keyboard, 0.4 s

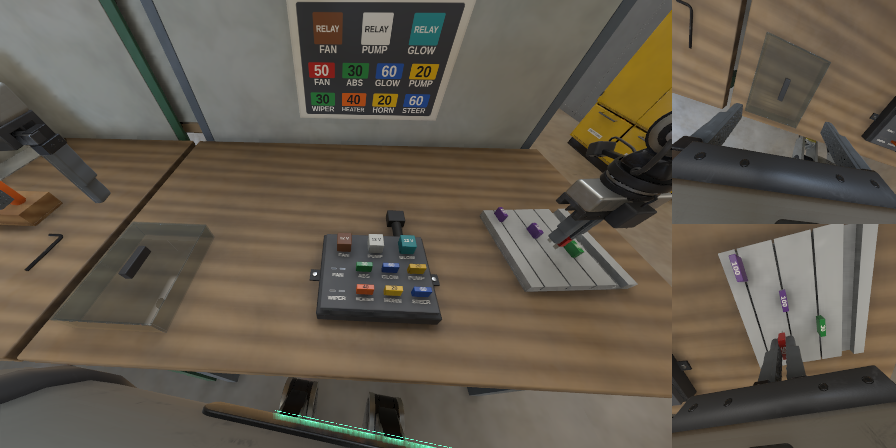R 429 338 258, 0 100 1, 100 0 6, 8. L -370 194 214, 0 100 0, 99 0 10, 110. Base. Head 9 50. Camera 418, 0 76 65, 100 0 0

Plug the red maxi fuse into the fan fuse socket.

R> a73 r26 s9 q14 x8
